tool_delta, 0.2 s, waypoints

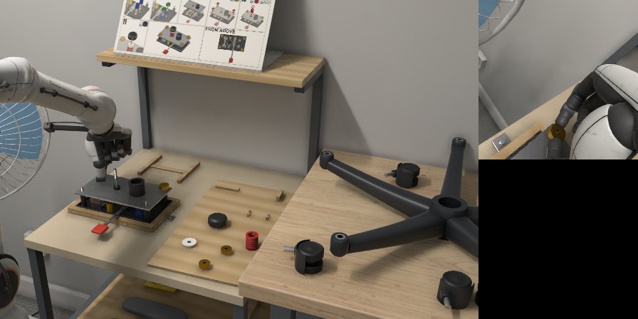R -361 726 1393, 0 100 5, -6 -5 100, 9, tips 24 44 155, 26 84 158, 9 63 99, -14 59 88, -31 57 79. Base. Camera 785, 0 44 90, 100 -1 0

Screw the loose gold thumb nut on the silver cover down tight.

R501500500500500500507t497495500i503505500m500500498r500500499l500500500 B500500500
